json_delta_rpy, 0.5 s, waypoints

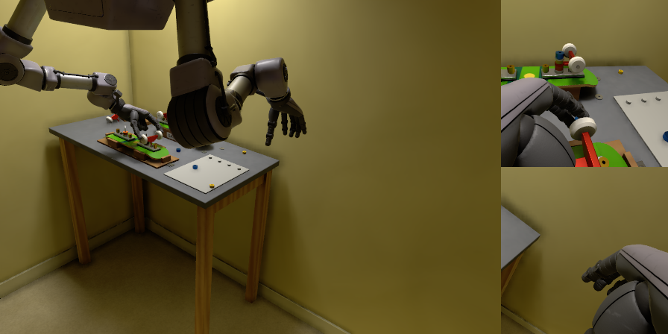R 307 -329 1006, 0 0 -100, 100 0 0, 96, tips 15 -12 123, 26 105 124, 5 106 125, -16 106 122, -40 102 103. L 271 206 877, -5 -67 -74, -100 2 4, 80, tips 14 -2 124, 25 -96 126, 5 -97 125, -12 -43 56, -28 -40 51. Base. Camera -538 -778 1348, 76 49 -43, 57 -82 8

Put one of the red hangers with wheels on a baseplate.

{"right": {"position": {"x": -0.1, "y": 0.0, "z": 0.0}}, "left": {"position": {"x": 0.0, "y": 0.0, "z": -1.7}, "grip": 0.84, "thumb": {"thumb_x": 0.0, "thumb_y": 1.4, "thumb_z": -0.1}, "index": {"index_x": 0.0, "index_y": -1.1, "index_z": 0.0}, "middle": {"middle_x": 0.0, "middle_y": -1.2, "middle_z": 0.0}, "ring": {"ring_x": 0.1, "ring_y": 0.0, "ring_z": -0.1}, "little": {"little_x": 0.4, "little_y": 0.7, "little_z": -0.4}}}
